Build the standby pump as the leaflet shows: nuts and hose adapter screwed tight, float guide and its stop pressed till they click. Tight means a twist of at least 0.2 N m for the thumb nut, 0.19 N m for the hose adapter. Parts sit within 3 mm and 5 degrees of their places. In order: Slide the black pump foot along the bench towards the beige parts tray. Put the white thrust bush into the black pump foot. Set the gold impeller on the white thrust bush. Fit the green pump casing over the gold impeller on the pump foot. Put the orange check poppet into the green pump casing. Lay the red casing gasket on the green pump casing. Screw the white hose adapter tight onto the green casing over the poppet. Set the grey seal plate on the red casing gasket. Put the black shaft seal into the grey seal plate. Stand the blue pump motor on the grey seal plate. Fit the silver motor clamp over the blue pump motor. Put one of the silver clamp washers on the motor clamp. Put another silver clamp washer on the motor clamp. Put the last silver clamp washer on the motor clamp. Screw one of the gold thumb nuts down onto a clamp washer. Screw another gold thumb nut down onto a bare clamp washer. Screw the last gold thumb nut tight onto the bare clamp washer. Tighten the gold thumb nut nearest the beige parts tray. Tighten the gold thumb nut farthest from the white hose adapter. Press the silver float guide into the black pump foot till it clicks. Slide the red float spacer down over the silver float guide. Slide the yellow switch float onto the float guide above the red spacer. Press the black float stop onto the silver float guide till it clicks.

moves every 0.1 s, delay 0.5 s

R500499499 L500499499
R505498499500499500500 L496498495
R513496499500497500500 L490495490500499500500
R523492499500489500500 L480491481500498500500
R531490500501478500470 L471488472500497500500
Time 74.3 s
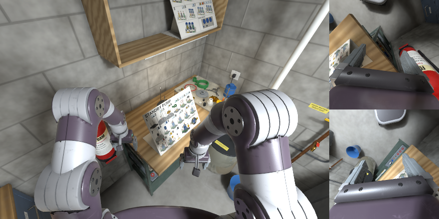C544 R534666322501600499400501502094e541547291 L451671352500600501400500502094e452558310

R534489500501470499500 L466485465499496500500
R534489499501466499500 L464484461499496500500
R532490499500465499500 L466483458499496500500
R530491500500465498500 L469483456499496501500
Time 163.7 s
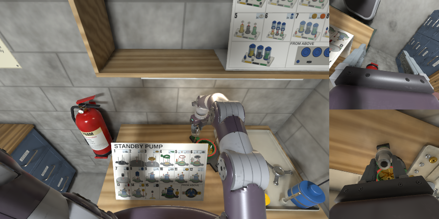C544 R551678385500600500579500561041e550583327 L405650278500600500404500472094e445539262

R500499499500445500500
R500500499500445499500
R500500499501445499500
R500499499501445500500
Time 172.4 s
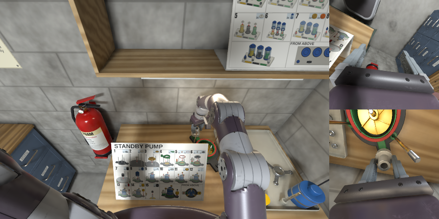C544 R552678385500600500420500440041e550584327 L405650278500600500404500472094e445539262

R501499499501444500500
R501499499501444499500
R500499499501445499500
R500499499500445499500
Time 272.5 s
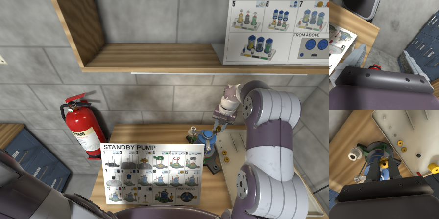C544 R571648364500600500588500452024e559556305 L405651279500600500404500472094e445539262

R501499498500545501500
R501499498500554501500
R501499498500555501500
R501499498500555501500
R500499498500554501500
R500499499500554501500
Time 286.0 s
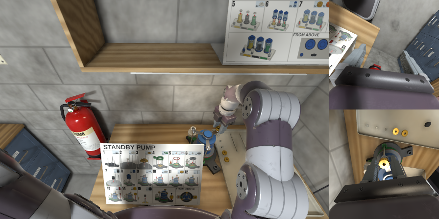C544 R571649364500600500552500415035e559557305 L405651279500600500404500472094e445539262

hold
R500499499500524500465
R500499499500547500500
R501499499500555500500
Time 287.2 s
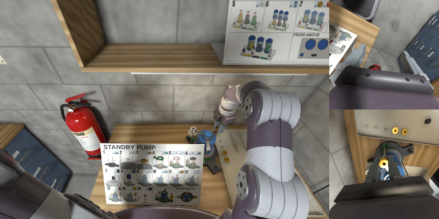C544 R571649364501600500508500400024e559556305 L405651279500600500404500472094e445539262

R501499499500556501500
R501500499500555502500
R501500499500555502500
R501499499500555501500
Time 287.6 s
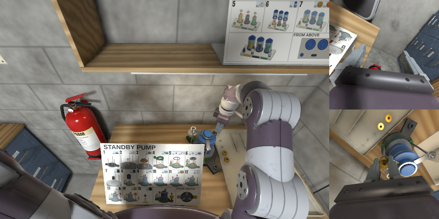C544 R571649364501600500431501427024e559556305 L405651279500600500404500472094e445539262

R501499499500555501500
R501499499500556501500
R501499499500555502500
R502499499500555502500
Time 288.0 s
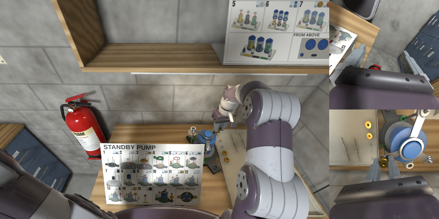C544 R571649364501600500400501502024e559556305 L405651279500600500404500472094e445539262

R502499499500555501500
R502499499500555500500
R502499499500555500500
R502499499500555501500
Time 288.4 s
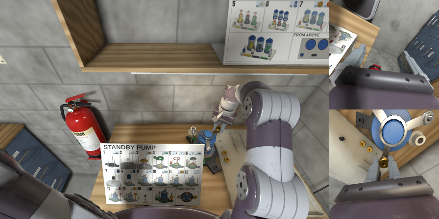C544 R571649363501600500435501576024e559556305 L405651279500600500404500472094e445539262

R502499499500556501500
R502499499500556500500
R502499499500555500500
R502499499500555501500
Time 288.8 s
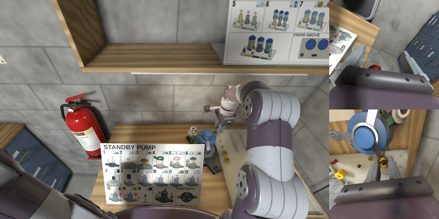C544 R571649364500600500512500599024e559557306 L405651279500600500404500472094e445539262

R502499499500551501500
R501499499500532501500
hold
R501499499500502500500
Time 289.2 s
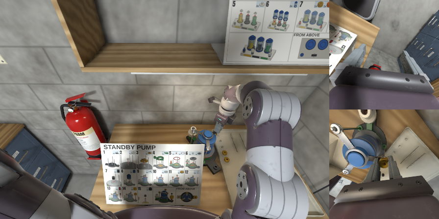C544 R571649364500600500582500557024e559556305 L405651279500600500404500472094e445539262

hold
hold
R501499499500478500511
R501499499500456500500
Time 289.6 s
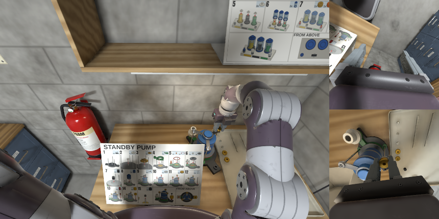C544 R571649364500600500600500501024e559556305 L405651279500600500404500472094e445539262

R501499499500448499500
R502499499500447499500
R502499499500447499500
R501499499500448499500
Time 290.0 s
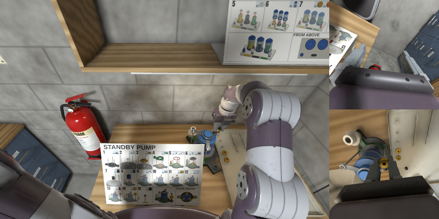C544 R571649364500600500600500504024e559556305 L405651279500600500404500472094e445539262

R500500499500448500500
R500500499500449500500
R500499499501449499500
R500499499501448499500
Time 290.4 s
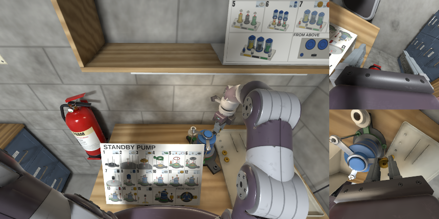C544 R571649364500600500569500573035e559557306 L405651279500600500404500472094e445539262

R500499499500448500500
R500499499500449500500
R501499499500449499500
R501500499500448499500
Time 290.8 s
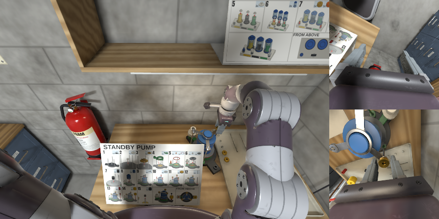C544 R571649364500600500498500600035e559557305 L405651279500600500404500472094e445539262

R500500499500448499500
R500499499500449499500
R500499499500449500500
R500499499500449500500
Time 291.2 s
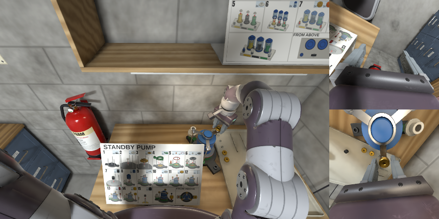C544 R571649364500600500428500569035e559557305 L405651279500600500404500472094e445539262

R500499499501448499500
R500499499501448499500
R500499499500449500500
R500499499500449500500
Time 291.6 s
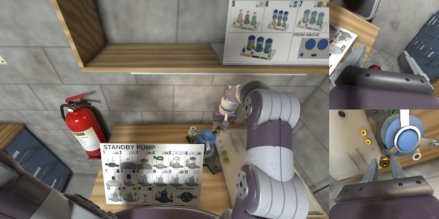C544 R571649364500600500400500498035e559557306 L405651279500600500404500472094e445539262

R500499499501448499500
R500499499501448499500
R500499499500449499500
R501500499500449499500
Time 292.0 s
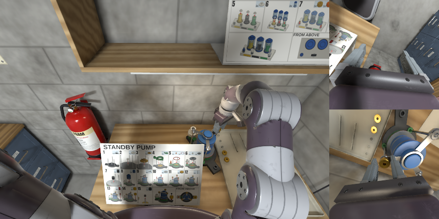C544 R571649364500600500430500428035e559557306 L405651279500600500404500472094e445539262

R501500499500448499500
R500499499501448500500
R500499499501449500500
R500499499500453499500
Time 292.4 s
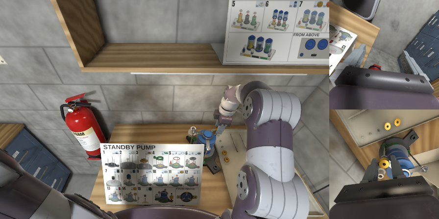C544 R571649364500600500501500400035e559557306 L405651279500600500404500472094e445539262

R500499499500470500500
hold
hold
hold
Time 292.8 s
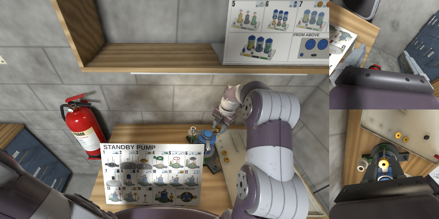C544 R571649363500600500571500430035e559557305 L405651279500600500404500472094e445539262

R500499499500522500465
R500499499500543500500
R501499499500551500500
R501499499500552500500
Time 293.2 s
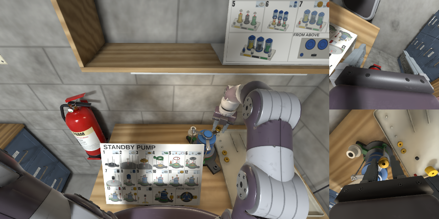C544 R571649363500600500591500460035e559557305 L405651279500600500404500472094e445539262

R501499499500551501500
R501499499500551501500
R501499499500552501500
R501499499500552501500
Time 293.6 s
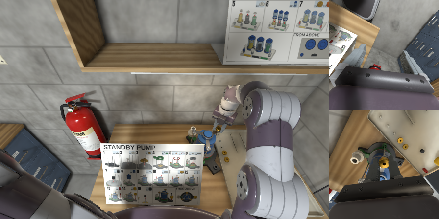C544 R571649363500600500567500426026e559557305 L405651279500600500404500472094e445539262

R501499499499552501500
R501499499499551501500
R501499499500551500500
R501499499500552500500
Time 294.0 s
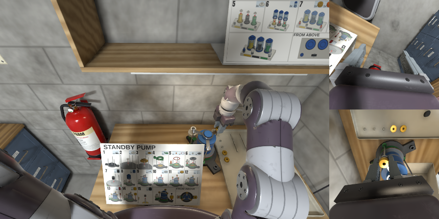C544 R571649364500600500496500400026e559556305 L405651279500600500404500472094e445539262

R501499499500552501500
R501499499500551501500
R501499499500552501500
R501499499500552501500
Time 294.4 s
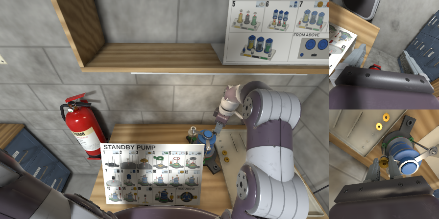C544 R571649364500600500427500432026e559557305 L405651279500600500404500472094e445539262

R501499499500551501500
R501499499500551501500
R501499499500552501500
R501499499500552501500
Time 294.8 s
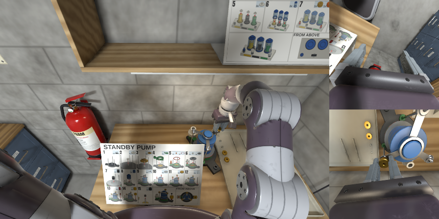C544 R571649364501600500400501503026e559556305 L405651279500600500404500472094e445539262

R501499499500552501500
R501499499501551501500
R501499499501551501500
R501499499500552501500
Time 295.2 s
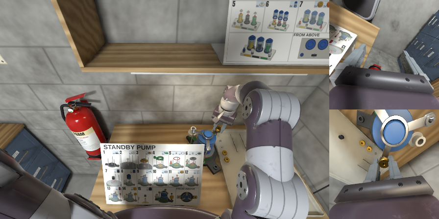C544 R571649364501600500431501573026e559557306 L405651279500600500404500472094e445539262

R501499499500552501500
R501499499500551500500
R501499499500551500500
R501499499500552500500
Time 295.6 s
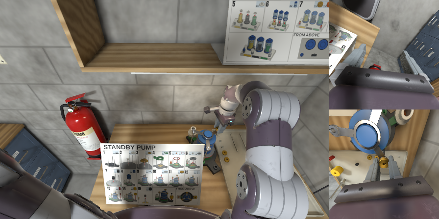C544 R571649364500600500502500600026e559557306 L405651279500600500404500472094e445539262

R501499499500552501500
R501499499500548501500
R501499499500530500500
hold
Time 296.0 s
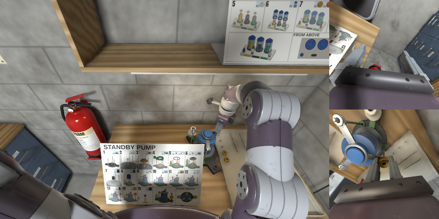C544 R571649364500600500572500569026e559557306 L405651279500600500404500472094e445539262

hold
R501499499500500500500
R501499499500496500510
R501499499500478500500
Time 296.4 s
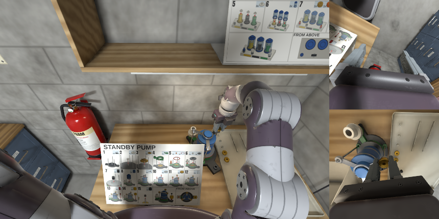C544 R571649364500600500600500505026e559556305 L405651279500600500404500472094e445539262

R501499499500458500500
R501500499500449499500
R500500499500447499500
R499499499500447500500
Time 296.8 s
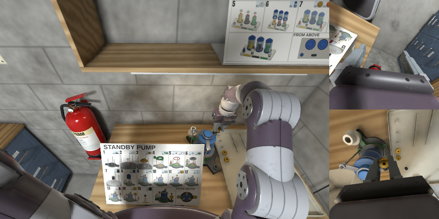C544 R571649364500600500600500501026e559556305 L405651279500600500404500472094e445539262

R500499499500448500500
R501499499501448499500
R500499499501447499500
R500499499500448500500
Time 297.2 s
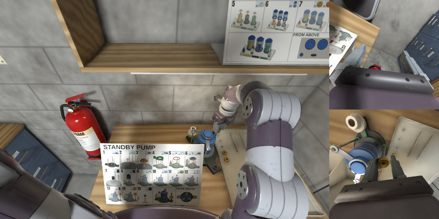C544 R571649364500600500581500559036e559557306 L405651279500600500404500472094e445539262

R500500499500448500500
R500500499500448499500
R500499499500447499500
R500499499500447500500
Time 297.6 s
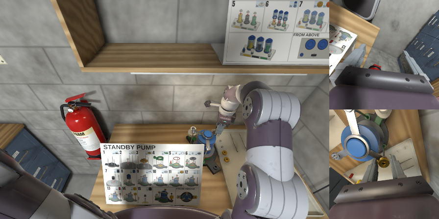C544 R571649364501600501514499599036e559556305 L405651279500600500404500472094e445539262

R501499499500448500500
R501499499500448499500
R500499499501451499500
R500499499500470500500
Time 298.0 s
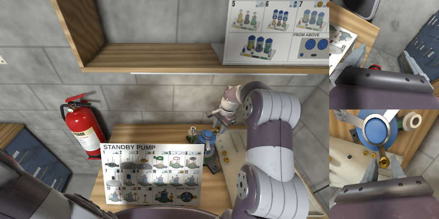C544 R571649363500600500440500580036e559557305 L405651279500600500404500472094e445539262

R500499499500489500500
hold
hold
R500499499500523500464
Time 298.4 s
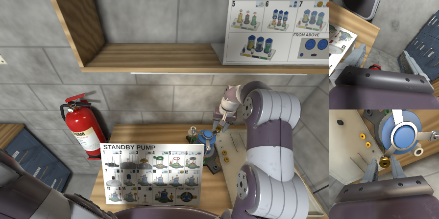C544 R571649363500600500401500513036e559557305 L405651279500600500404500472094e445539262

R500499499500545500500
R501499500500552500500
R501499500500553501500
R501499499500553501500
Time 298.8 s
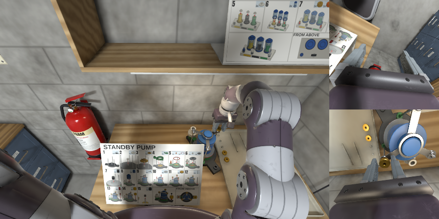C544 R571649363500600500400500495036e559557305 L405651279500600500404500472094e445539262

R502500499500552501500
R502500499500552501500
R502500499500553501500
R502500499500553501500
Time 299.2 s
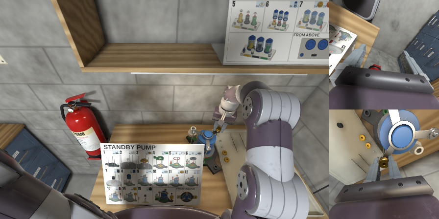C544 R571649364500600500416500554024e559557306 L405651279500600500404500472094e445539262

R502499499500552501500
R502499499500552500500
R502500499500553500500
R502499499500553501500
